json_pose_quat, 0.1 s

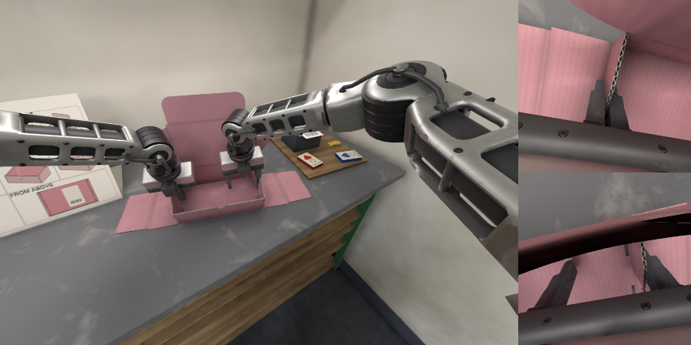R 563 -57 826, 21 -3 -98, 4 -100 4, 77. L 545 127 823, 30 2 -95, 5 -100 0, 3. Base. Head -11 39. Camera 123 -17 1217, 76 -15 -63, -20 -98 0
{"right": {"position": [0.563, -0.057, 0.826], "rotation": [0.019, 0.994, 0.024, 0.104], "gripper": 0.077}, "left": {"position": [0.545, 0.127, 0.823], "rotation": [0.004, -0.988, -0.024, -0.153], "gripper": 0.003}, "base": [0.000, 0.000, 0.000], "head": [-0.200, 0.680]}

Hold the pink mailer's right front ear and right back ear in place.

{"right": {"position": [0.550, -0.075, 0.836], "rotation": [0.010, 0.982, 0.026, 0.186], "gripper": 0.070}, "left": {"position": [0.545, 0.128, 0.814], "rotation": [0.004, -0.993, -0.024, -0.113], "gripper": 0.000}, "base": [0.000, 0.000, -0.001], "head": [-0.198, 0.680]}
